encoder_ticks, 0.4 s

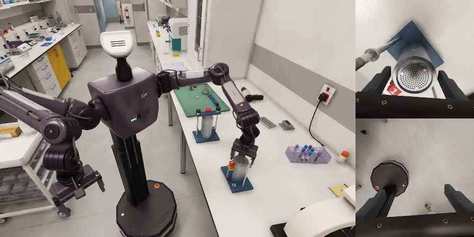R joints 15 134 -9 131 -66 37 130, 324 -378 314, 0 0 -100, 0 -100 0, 110. L joints 108 36 -128 76 -67 20 -130, 574 288 152, 0 0 -100, 98 18 0, 87. Torso joints 860. Base. Camera 789 -398 901, -57 57 -59, 72 70 -1
2222,3567,1949,3541,1294,2469,3524,110,3281,2460,595,2915,1282,2280,566,87,860,0,0,2048

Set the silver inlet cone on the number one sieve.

2223,3567,1948,3541,1294,2468,3524,110,3329,2465,604,2926,1236,2303,558,87,861,0,0,2048
